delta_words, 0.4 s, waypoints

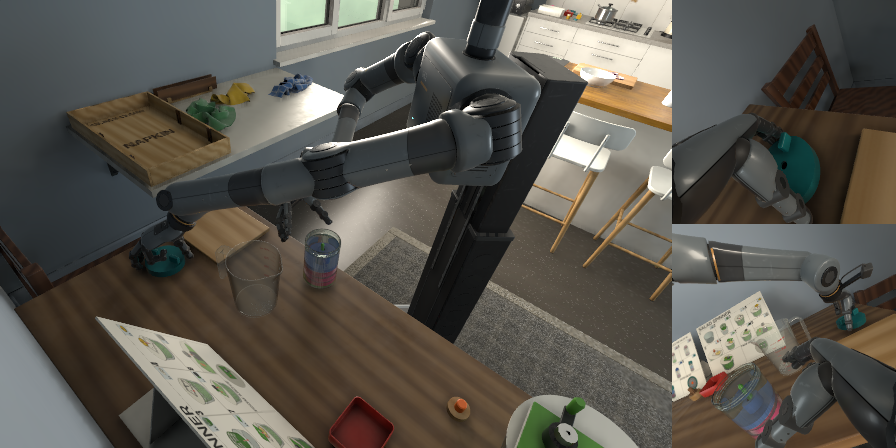R -12 639 720, 44 42 -79, -87 1 -49, 96, tips 17 -13 122, 29 105 124, 6 107 125, -18 107 121. L -367 728 658, -1 100 0, 95 0 31, 96, tips 17 12 122, 29 -106 124, 6 -107 125, -13 -40 66. Base. Camera 747, 6 65 75, 100 -10 0

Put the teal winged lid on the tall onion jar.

R right 0t500501500i500501500m500500500r500500500 L close 11t499490502i499509501m500508500r500500500 B500500500
